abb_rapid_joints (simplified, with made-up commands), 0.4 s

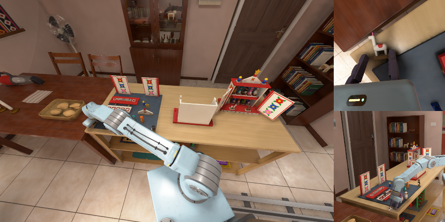R joints -43 76 -10 41 6 44 155, 667 514 15, 32 31 -90, 71 -71 1, 50. Torso joints 526. Base. Head -19 49. Camera 13 159 711, 62 -21 -76, -32 -95 0
MoveAbsJ [-42.9,76.3,-10.0,40.8,5.6,43.6,155.1], v10, fine, tool0;
g_MoveTo 49.8;
Set_torso [526.5];
Set_base [0.0,0.0,0.0];
Set_head [-18.9,49.1];

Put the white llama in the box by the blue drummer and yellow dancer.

MoveAbsJ [-42.9,76.5,-10.0,40.4,5.6,43.8,155.0], v10, fine, tool0;
g_MoveTo 9.8;
